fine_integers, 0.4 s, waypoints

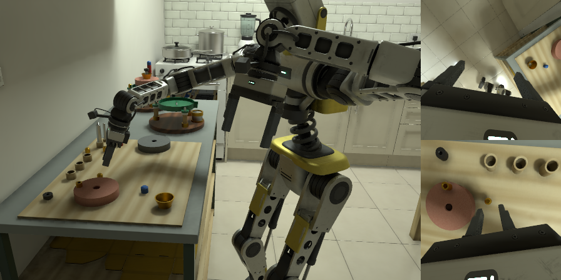R 611 -227 74, 36 -7 -93, -19 -98 0, 34. L 396 280 311, 30 6 -95, 21 -98 0, 110. Base. Camera 776 880 575, -41 -83 -37, -90 44 2
61080,-22663,7411,30404,-2844,5727,3404,39569,28030,31115,-30535,-3218,-4837,11000,0,0,0

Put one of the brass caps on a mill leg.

61645,-22072,6659,30400,-2714,5921,3404,39569,28023,31113,-30542,-3219,-4832,11000,-1,-1,2
